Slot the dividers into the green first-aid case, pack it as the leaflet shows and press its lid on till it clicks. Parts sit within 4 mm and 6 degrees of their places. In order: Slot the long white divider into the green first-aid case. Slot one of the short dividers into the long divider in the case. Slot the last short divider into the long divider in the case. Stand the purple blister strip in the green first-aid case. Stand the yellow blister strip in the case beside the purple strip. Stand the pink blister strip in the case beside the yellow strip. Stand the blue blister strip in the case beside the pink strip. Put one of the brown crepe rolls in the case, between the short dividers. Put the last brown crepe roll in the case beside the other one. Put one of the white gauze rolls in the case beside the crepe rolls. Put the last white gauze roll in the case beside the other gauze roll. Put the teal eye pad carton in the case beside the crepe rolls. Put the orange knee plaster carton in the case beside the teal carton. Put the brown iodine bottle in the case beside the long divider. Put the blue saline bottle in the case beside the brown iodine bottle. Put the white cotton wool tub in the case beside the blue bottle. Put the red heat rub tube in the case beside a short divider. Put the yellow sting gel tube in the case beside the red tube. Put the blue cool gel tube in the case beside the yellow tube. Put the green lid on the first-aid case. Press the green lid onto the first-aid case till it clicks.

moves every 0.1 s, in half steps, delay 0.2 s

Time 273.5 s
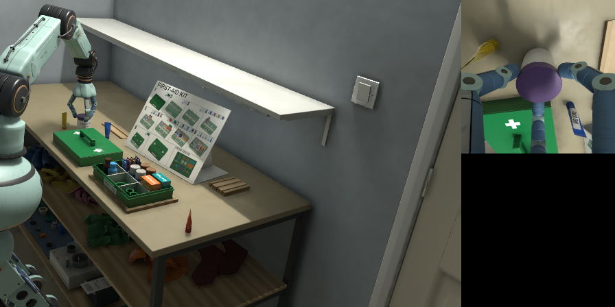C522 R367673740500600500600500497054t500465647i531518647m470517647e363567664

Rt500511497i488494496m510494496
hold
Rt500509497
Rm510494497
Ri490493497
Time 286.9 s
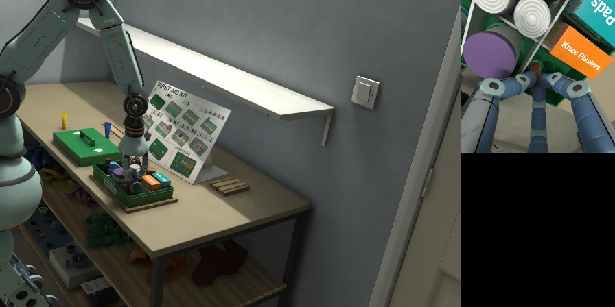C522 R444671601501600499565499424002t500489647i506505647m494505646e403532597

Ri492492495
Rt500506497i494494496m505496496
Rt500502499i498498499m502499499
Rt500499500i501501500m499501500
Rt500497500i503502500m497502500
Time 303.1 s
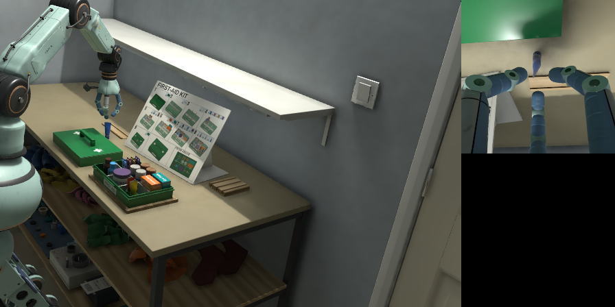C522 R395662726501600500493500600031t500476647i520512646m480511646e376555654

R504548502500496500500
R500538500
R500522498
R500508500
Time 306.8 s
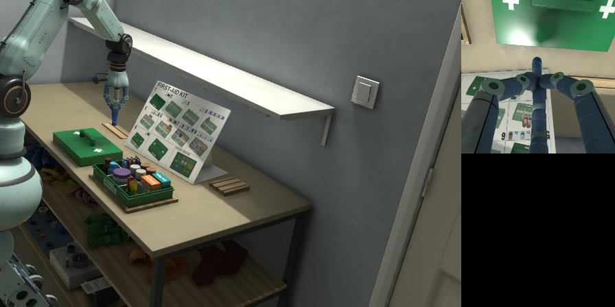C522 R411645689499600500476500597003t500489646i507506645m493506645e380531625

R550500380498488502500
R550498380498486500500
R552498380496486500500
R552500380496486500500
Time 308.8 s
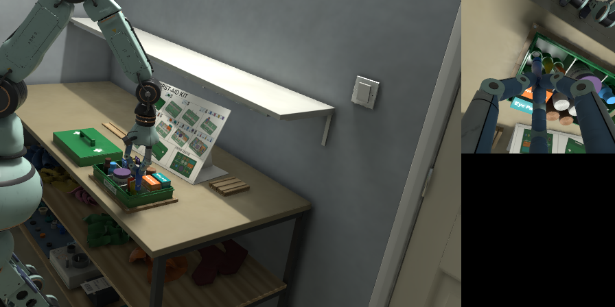C522 R451658592497600497442501582003t500489646i507506645m493506645e398528592

R500506498507484493500
R498520496504488494500
R498536498
R500546500
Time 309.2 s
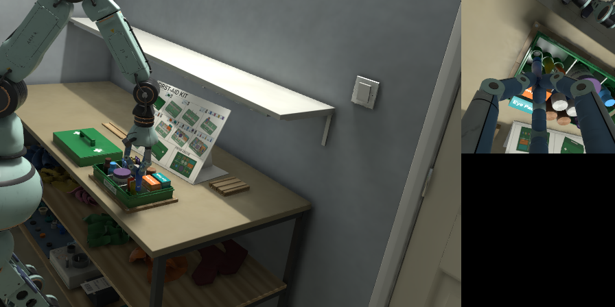C522 R451659592500600499437501577003t500489646i507506645m493506645e399528591

R502548502
R500540500
R500528500
R500514500
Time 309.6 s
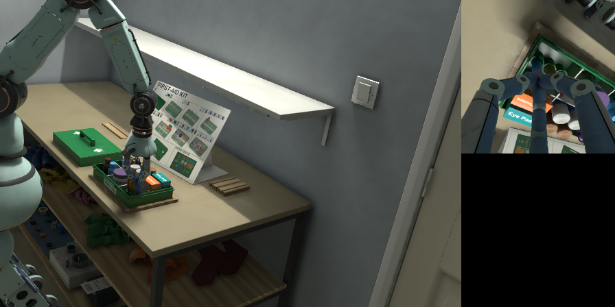C522 R451669592500600500436500577003t500489646i507506645m493506645e406533592

hold
hold
hold
Rt500503498i499498499m501497499
Rt500497500i504501501m495501501
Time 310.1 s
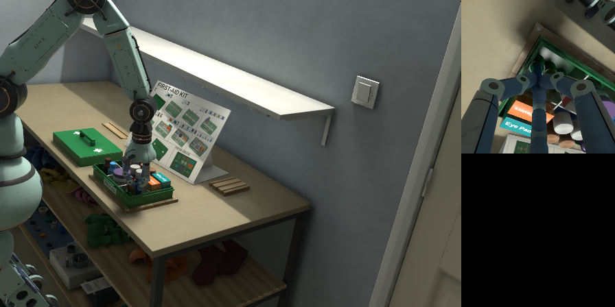C522 R451671592500600500436500577003t500489646i507506645m493506645e407534592

Rt500494500i508503502m492503502
Rt500494500i509503502m491503502
Ri506502501
Rm498501500
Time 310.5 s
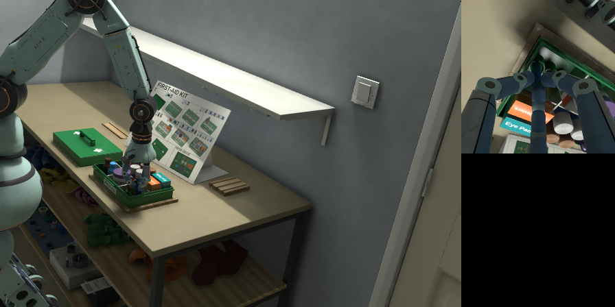C522 R451671592500600500436500577015t500484646i513508646m487508646e407534592

hold
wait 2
R500496500
R500480500
R502460502
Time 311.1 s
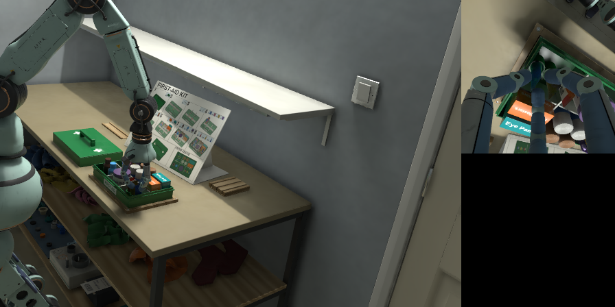C522 R451671592500600500436500577020t500482646i516509646m485509646e407534592

R511444509
R522440520
R541446535
R558456549
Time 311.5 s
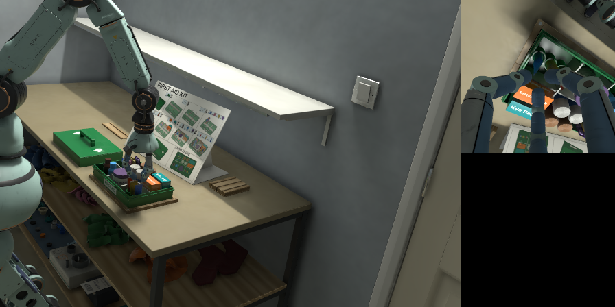C522 R453660594501600500436501577020t500482646i516509646m485509646e400529592

R566460557
R566464557
R564464557
R558466553
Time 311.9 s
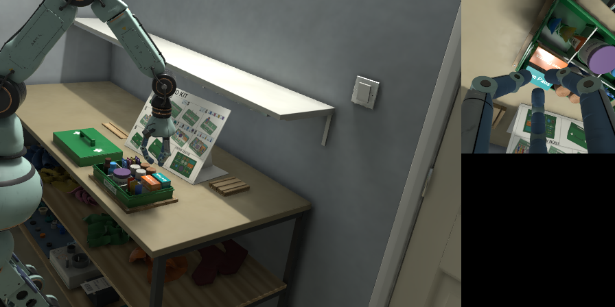C522 R466650606500600499436501577020t500482646i516509646m485509646e402531596

R545474540502500500500
R532482527
R515492513
hold
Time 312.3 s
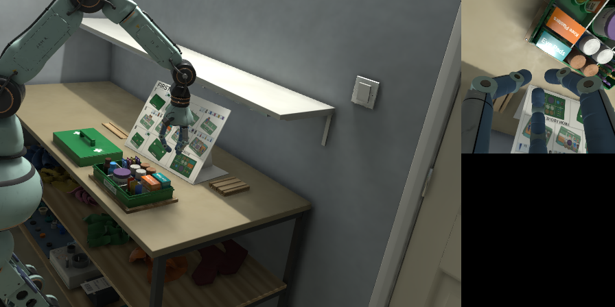C522 R476645614500600500436500577020t500482646i516509646m485509646e405534599

hold
R500500498
hold
hold
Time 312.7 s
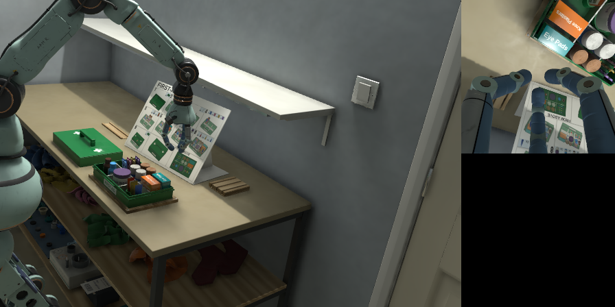C522 R477644615500600500436500577020t500482646i516509646m485509646e406534599

Rt500497500i502501500m498501500
Rt500493502
Ri502501500
Rt500493502i502501500m498501500
Rt500493502i502501500
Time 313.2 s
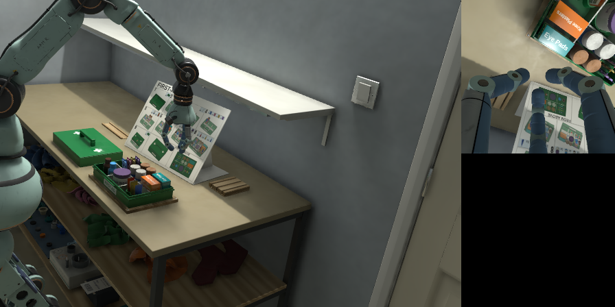C522 R477644615500600500436500577026t500476648i518510646m483510646e406534599

Rt500493502i502501500m498501500
Rt500493501i502501499
Rt500493501i502501499m498501499
Rt500493501i502502500
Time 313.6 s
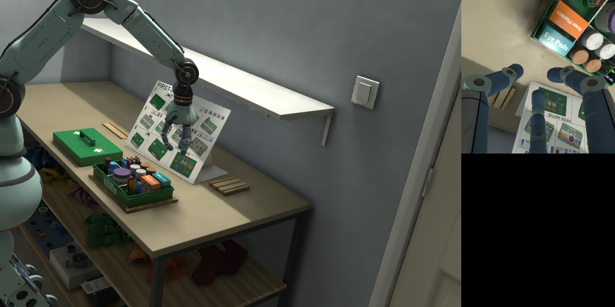C522 R477644615500600500436500577035t500468650i520511646m481511646e406534599

Rt500493501i503502501m498501500
Rt500493500i503502500m497502500
Rt500493500i503502500m497502500
R498502500500504500500t500494500
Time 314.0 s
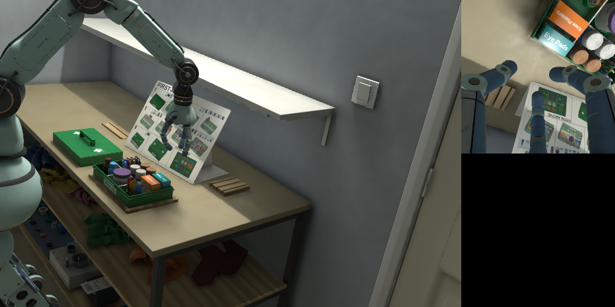C522 R477644615500600500436500577044t500459651i522513646m479512646e406534599

R496510500500524500500t500494500i503502500m497502500
R492522499500546500500t500494500i503502501m497502501
R488532497502566498500t500494500i503502501m497502501
R484536497502578498500t500494500i503502501m497502501
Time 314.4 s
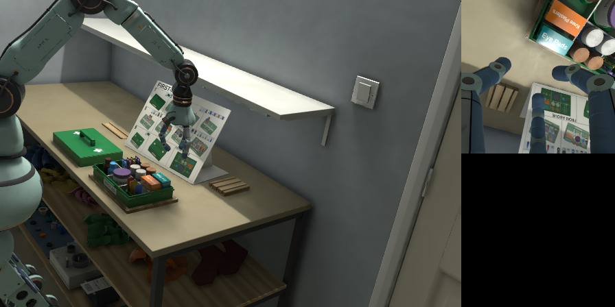C522 R476646615500600500446500584053t500452651i525515646m477514646e406535599

R484536497502580498500t500494500i503501500m497501500
R484538499502580498500t500494500i502501500m497501500
R484538499504580498500t500494500m497501500
R484536497504582500500t500494499
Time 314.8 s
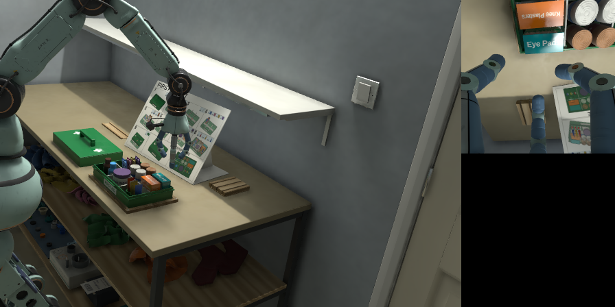C522 R473654614502600501500499600063t500445651i528516647m473515647e407535600

R486536497504580500500t500494499m499501500
R486536497504578500500t500494499
R488530499502564500500t500494499
R490520499502546500500t500495499
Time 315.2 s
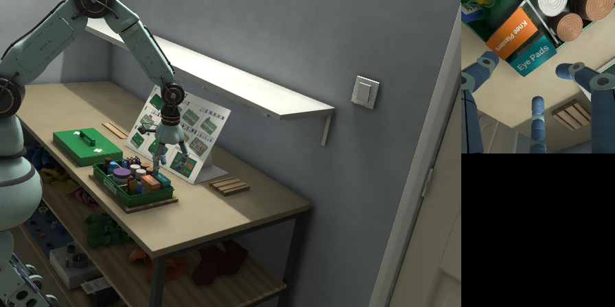C522 R470663614503600503563496577071t500437650i529517647m471517647e410537600

R496510500502524498500t500496499
Rt500497500
Rt500498500
Rt500498500
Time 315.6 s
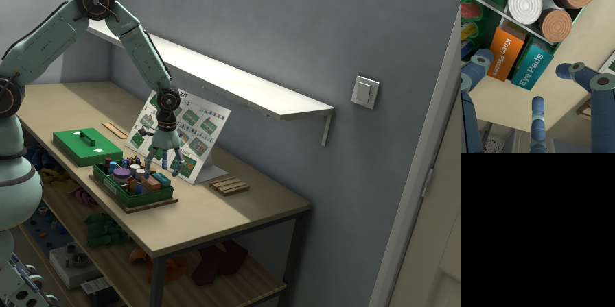C522 R469666614504600503579494562075t500431649i529517647m471517647e410538600

Rt500499499
Rt500497500
Rt500498500
hold
Rt500497499
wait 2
Rt500499500
hold
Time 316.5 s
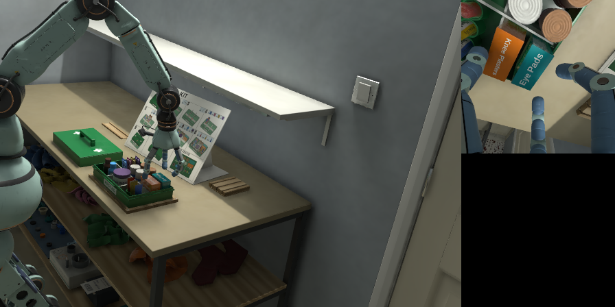C522 R469666614504600503578494562079t500424648i529517647m471517647e410538600

Rt500499500
Rt500499500
Rt500498500
hold
Rt500498500
R500502500t500497499
R500506500t500496499
R498508500t500496499
R498508500t500497499
R500512500t500496499
